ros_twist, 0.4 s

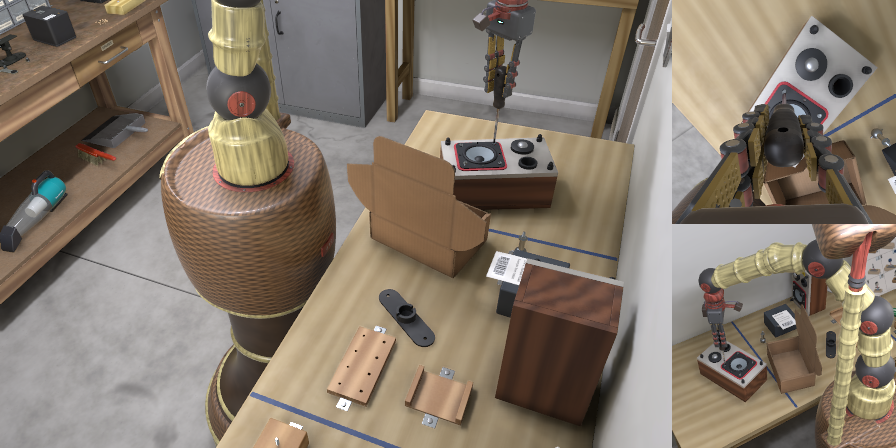R 494 341 270, 0 -1 -100, 86 -52 0, 29. Base. Camera 692 -876 935, -35 66 -66, 91 41 -7

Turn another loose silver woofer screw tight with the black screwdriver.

twist: {linear: {x: 0.005, y: 0.001, z: 0.000}, angular: {x: 0.02, y: 0.02, z: 2.22}}
gripper: {position: 0.021}
cmd_vel: {linear: {x: 0.000, y: 0.000}, angular: {z: 0.000}}
